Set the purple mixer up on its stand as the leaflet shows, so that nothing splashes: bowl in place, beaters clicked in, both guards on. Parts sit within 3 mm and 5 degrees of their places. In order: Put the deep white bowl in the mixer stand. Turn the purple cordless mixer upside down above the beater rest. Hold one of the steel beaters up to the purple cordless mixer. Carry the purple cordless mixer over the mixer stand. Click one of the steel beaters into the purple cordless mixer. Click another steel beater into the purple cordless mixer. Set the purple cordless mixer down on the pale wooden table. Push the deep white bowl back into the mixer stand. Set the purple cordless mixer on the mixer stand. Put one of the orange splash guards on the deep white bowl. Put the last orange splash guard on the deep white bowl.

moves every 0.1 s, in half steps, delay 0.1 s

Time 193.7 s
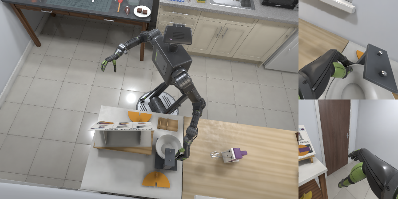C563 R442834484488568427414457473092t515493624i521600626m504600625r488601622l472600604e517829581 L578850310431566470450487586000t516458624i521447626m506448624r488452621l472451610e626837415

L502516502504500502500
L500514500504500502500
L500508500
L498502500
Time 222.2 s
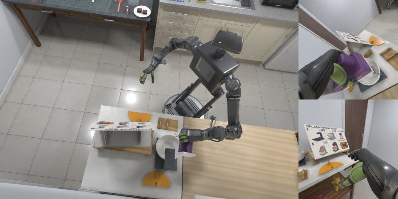C563 R523834459498568427418457462092t515493624i521600626m504600625r488601622l472600604e586829565 L579793330484598493598515487069t516498624i522414625m505414626r488414622l473417609e660797346

L434530486483494490500
L443540483481498486500
L458546483484500487500
L472546486488500492500
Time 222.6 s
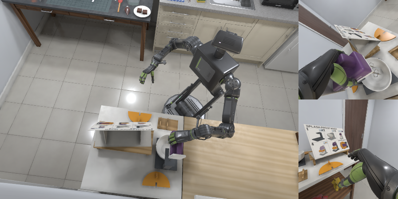C563 R523834459498568427418457462092t515493624i521600626m504600625r488601622l472600604e586829565 L565801326493598482599505489069t516498624i522414625m505414626r488414622l473417609e649797348

L488544488491500495500
L496538491
L501524493
L501512497m500517495r501508499l500503501
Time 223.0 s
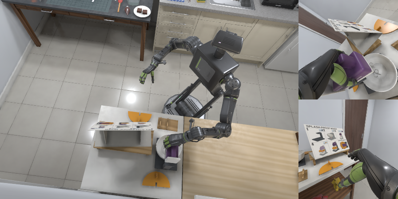C563 R523834459498568427418457462092t515493624i521600626m504600625r488601622l472600604e586829565 L563811323497598478599501489069t516498624i522414625m505414626r488414622l473417609e649800349

L502502499
hold
hold
hold
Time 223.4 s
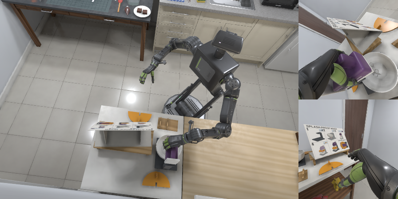C563 R523834459498568427418457462092t515493624i521600626m504600625r488601622l472600604e586829565 L563813323496598478599501489069t516498624i522414625m505414625r488414622l472418609e649800349

hold
hold
hold
L504492505
L506492504
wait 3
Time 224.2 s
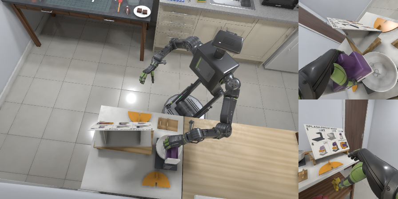C563 R523834459498568427418457462092t515493624i521600626m504600625r488601622l472600604e586829565 L563813323496598478599501489069t516498624i522414625m505414625r488414622l472418609e650801349

L502498504501500502500
L502504504
L503508503501500502500
L503510503499500503500
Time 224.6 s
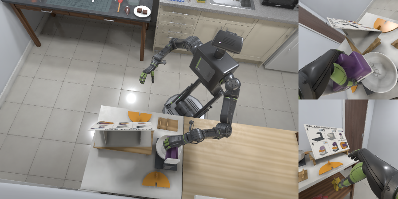C563 R523834459498568427418457462092t515493624i521600626m504600625r488601622l472600604e586829565 L563815323495598479599502489069t516498624i522414625m505414625r488414622l472418609e650802349

L503510503
L503510503
L501508502i498529495l502502500
L501508502
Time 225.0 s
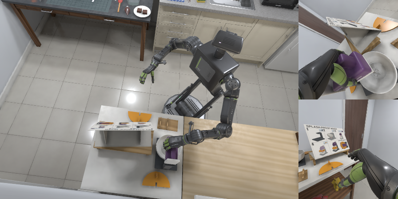C563 R523834459498568427418457462092t515493624i521600626m504600625r488601622l472600604e586829565 L563818323495598479599503489069t516498624i522414625m505414625r488414622l472418609e652804349

L502506504
L502502504500500500500
hold
L503504501
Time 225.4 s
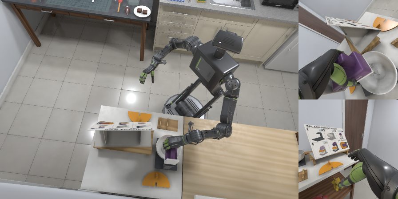C563 R523834459498568426418457462092t515493624i521600626m504600625r488601622l472600604e586829565 L563819323495598479599503489069t515498624i521414625m504414625r488414622l473417609e652804350

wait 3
L503500501m500517496l501504501
L503498501
L503496503
L506494504i500529495l501502500
L506496504
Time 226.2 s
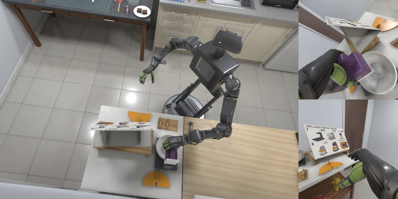C563 R523834459498568427418457462092t515493624i521600626m504600625r488601622l472600604e586829565 L563819323495598479599503489069t515498624i521414625m504414625r488414622l472417610e652804350

L503498503
L502500504
L502502504
hold
Lr500508499l501504501
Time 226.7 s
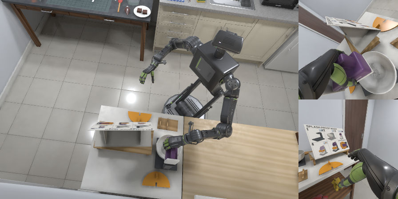C563 R523834459498568427418457462092t515493624i521600626m504600625r488601622l472600604e586829565 L563819323495598479599503490069t515498624i521414625m504414625r488413622l472417609e652804350

hold
L503502501
Ll501502500
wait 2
L502508504t500472498i499515499m500509498r500504500l500501500
Lt501500500i500501500m500501500r500501500
L502506504t500502500i500498500m500498500r500498500l501500501
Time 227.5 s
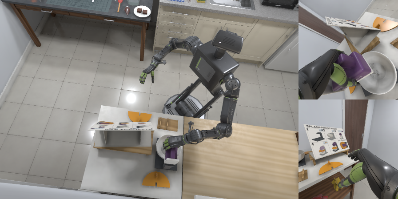C563 R523834459498568426418457462092t515493624i521600626m504600625r488601622l472600604e586829565 L563819324494598479599503489071t514499624i521413625m504413625r488413622l472416609e652804350

L502506504502500499500t501504500i500496500m500496500r500496500l500496501
L502504504t501508500i500489500m500489500r500489500l499487497
Lt501509499i500487500m500487500r500488500l499486495
L503500501t500505500i500491500m500491500l500488495
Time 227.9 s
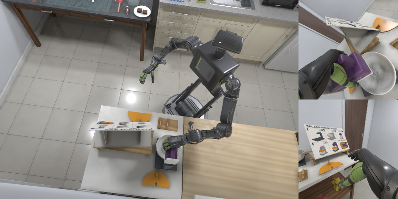C563 R523834459498568427418457462092t515493624i521600626m504600625r488601622l472600604e586829565 L563820324495598480599503490090t515508624i521403626m504403625r488403622l471405607e652804350

Lt500499500l501494497
L503498501t500497501l501498499
L503496501
L503492501
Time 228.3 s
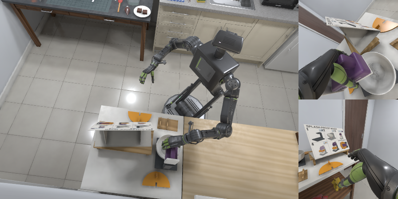C563 R523834459498568427418457462092t515493624i521600626m504600625r488601622l472600604e586829565 L563819324495598480599503490093t515508624i521399625m504400625r488400622l472399604e652804350

L501486502
L501474502t500499500
L503462501
L505448507499500503500
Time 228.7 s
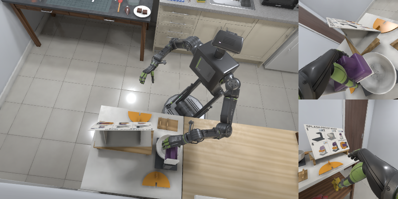C563 R523834459498568427418457462092t515493624i521600626m504600625r488601622l472600604e586829565 L563815324495598480599503489092t515506624i521399626m504400625r488399622l472399604e651802349

L508438514500502506500
L513430527503504512500
L520430542504506516500
L524442557504508514500
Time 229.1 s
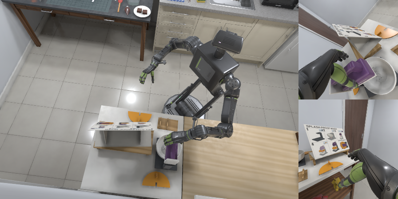C563 R523834459498568426418457462092t515493624i521600626m504600625r488601622l472600604e586829565 L565801330487597481599511487092t515507624i521399626m504400625r488399622l472399604e652799348

L527462569503512507500
L526490578502514499500
L526512582500514494500
L526530582495512489500
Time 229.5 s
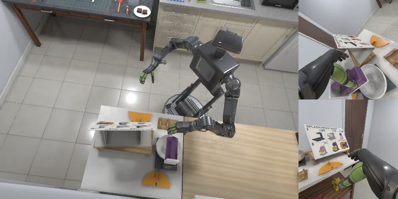C563 R523834459498568427418457462092t515493624i521600626m504600625r488601622l472600604e586829565 L570798346484597483597512478092t515507624i521399626m504400625r488399622l472399604e656801348

L524538579494506485500
L522536578490494487500
L519528572488484492500
L515520561486478497500
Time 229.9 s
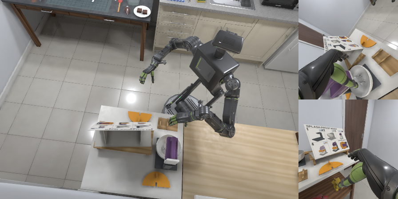C563 R523834459498568427418457462092t515493624i521600626m504600625r488601622l472600604e586829565 L575805362493597476598502480092t515507624i521399626m504400625r488399622l472399604e656804349

L511512547487474499500
L509504531489478500500
L506500519494486502500
hold
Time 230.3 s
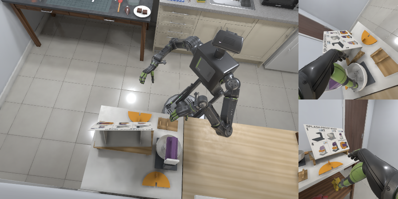C563 R523834459498568426418457462092t515493624i521600626m504600625r488601622l472600604e585829565 L576807369497595467600501495092t515507624i521399626m504400625r488399622l472399604e652805350

L503498503500498500500
hold
hold
hold
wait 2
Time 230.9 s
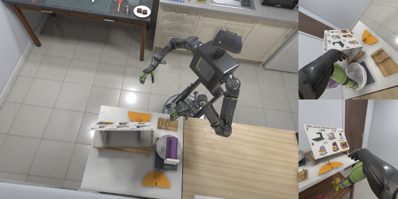C563 R523834459498568426418457462092t515493624i521600626m504600625r488601622l472600604e586829565 L577807369498595468600501496092t515507624i521399626m504400625r488399622l472399604e651805350

L502500499
hold
hold
L502498499
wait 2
Lt500501500i500499500r500501500
Lt500502499i501498499m501498500r500519499l501508503
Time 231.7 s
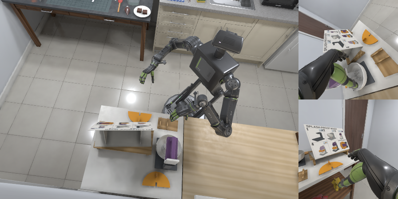C563 R523834459498568426418457462092t515493624i521600626m504600625r488601622l472600604e586829565 L577808369498595468600501496093t515507624i521399625m504400625r488400622l472399604e652805350

Lt500504499i502496499m501496500r501549483l503535504
Lt500505499i502496499m502495500r502556458l507558484
Lr502537450l506552457
Lm501498500r502514465l503525453
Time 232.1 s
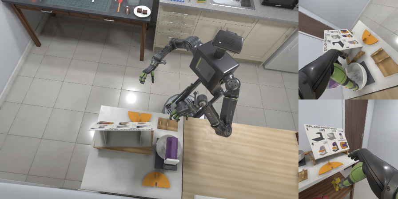C563 R523834459498568426418457462092t515493624i521600626m504600625r488601622l472600604e586829565 L577808369498595468600501496096t515512623i523394624m506395625r489458584l479458590e652805350

Lr501502487l500503471
Ll500499493
Lr500499496l501499497 B500500499
B500500490
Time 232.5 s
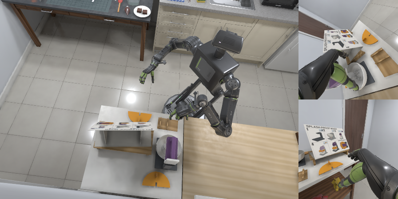C563 R523834459498568426418457462092t515493624i521600626m504600625r488601622l472600604e586829565 L576808369498595467600501496096t515512623i523394624m506394625r490460570l479462562e652805350

Ll500500498 B500500474
B500500457
Lr500500499 B500500444
B500500438
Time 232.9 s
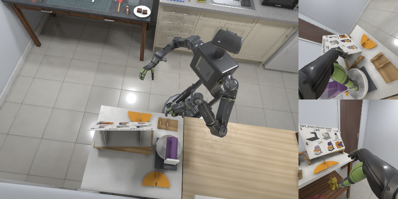C563 R523834473490568427414457472092t515493624i521600626m504600625r488601622l472600604e597829571 L565808378494595468599501485096t515512623i523394624m506394625r490460567l479461560e638805350

B500500436
B500500441
B500500452
B500500468
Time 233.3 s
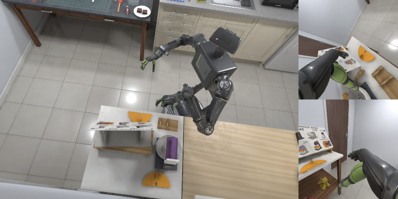C563 R524834495477568430411457487092t515493624i521600626m504600625r488601622l472600604e614829578 L550807393489595469595501468096t515512623i523394624m506394625r490460566l479461560e616805354

B500500485
hold
hold
hold
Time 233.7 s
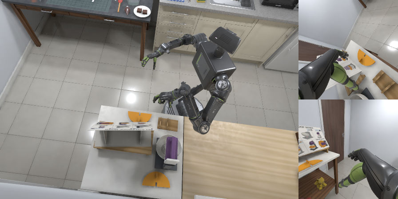C563 R525834498475568431410457490092t515493624i521600626m504600625r488601622l472600604e617829579 L548807396488595470594501465096t515512623i523394624m506394625r490460566l479461560e613805354

hold
hold
L496510495500504500500t500490501i500513501m500511500
L487522490499508498500t500488501i500514501m500512500
L475536492496512498500t500487501i500513500m500512500
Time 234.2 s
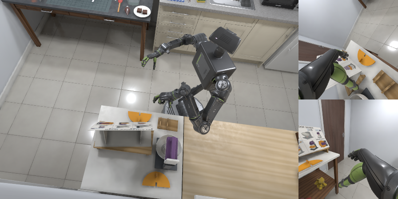C563 R525834498475568431410457490092t515493624i521600626m504600625r488601622l472600604e617829579 L547809395487595470593501464091t515507624i523402626m506400625r490460566l479461560e615806354

L465546496494518500500t500487500i500510500m500512500
L457554500493520498500t500488500i500512500m500512500
L453558501492518499500t500489500i500512500m500512500
L452558502491512502500t500489500i500511500m500512500
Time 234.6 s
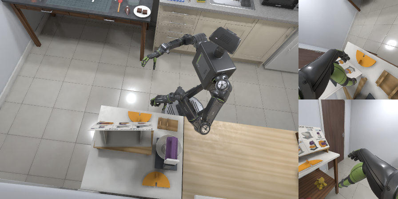C563 R525834498475568431410457490092t515493624i521600626m504600625r488601622l472600604e617829579 L538820394485593467588497452060t515491624i523418626m506415625r490460566l479461560e615810356

L454556502490508503500t500489500i500512500m500512500
L457556505488502505500t500490500i500510500m500512500
L456558507488496505500t500491500i500506500m500505500
L455560509487490506500t500497500i500503500m500504500
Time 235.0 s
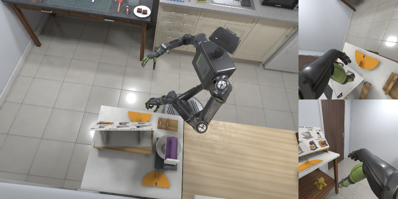C563 R525834498475568431410457490092t515493624i521600626m504600625r488601622l472600604e617829579 L528833394482590461586495449034t515479624i523431626m506430625r490460566l479461560e612814361

L455560509484484509500t500497500m500502500
L457560511482478510500i500502499m500502499
L458558512482472510500t501490498i500505499m500505498r500500498l500499498
L462552511482470513500t500497500i500501500m500502500r499500500l500499500
